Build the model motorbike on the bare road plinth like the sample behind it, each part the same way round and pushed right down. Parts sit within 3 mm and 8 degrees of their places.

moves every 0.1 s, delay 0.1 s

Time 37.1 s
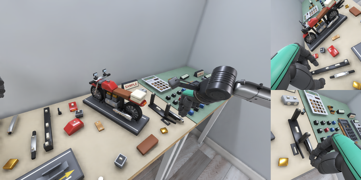C533 R551575329501600498498502600000t515542623i524551625m506549625r490543556l478542551e620539258 L409554311503600502429503430016t515477625i515434626m506457574r490460566l478461560e375536218

R500468493500467501500t500502499m500501500r500499503l501499502 L505525526501503499500t501489497i502515496m500500499r500500499l501500499
R500467494500468501500i500499500r500499503l501499503 L505525527501503499500t500498500i500501500m500499500r500499500l501500500e506504519
R499467494500468500500r500499502 L505524527t500495499i500504499r500499500
R499467494500468500500r500499502 L505524526501502500500t501483495i502513495m500500498r500500498l500500498
R499467494500468501500 L505525526502503499500t499500501i499496501m500501500r500501500l500500501
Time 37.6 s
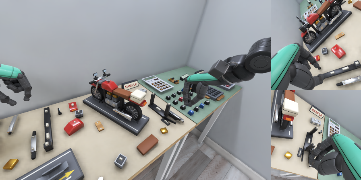C533 R550557326501600499442502581000t515542623i524551625m505549624r490541560l479541554e622536252 L412568326505600502425505434000t516462622i517448622m506456573r490460565l479461558e378539230

R500465493500468501500 L505525527502503499500t499505502l500500501
R500464493500469500500l500500501 L505524526501503499500i498488503r500500501l500500501
R499466493500472500500 L505523525m500500501
R499469494500477500500e493494518 L505523525501502500500
R499474495500483500500e493493515 L504521523501502500500
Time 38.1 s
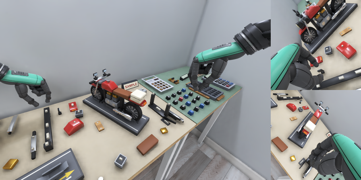C533 R550541322501600500411501545000t515542623i524551625m505550624r490541561l478541555e619534259 L415579339506600503422507437010t515471625i515436625m506457575r490460566l479461560e386544242

R499481496500488500500 L504519521501502500500
R500491498i499498499m500499500 L503517518
L503513515501501500500
L503511512
R500500499500500500500i500499500 L502509510
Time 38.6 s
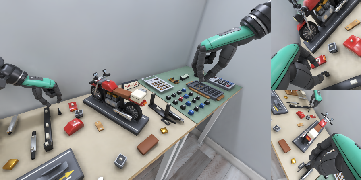C533 R550535321501600500407501536000t515542623i523551625m505549624r490541561l478541555e617533262 L416588348507600504421508439010t515471625i515436625m506457575r490460566l479461560e394547251

L501505506
hold
hold
hold
hold
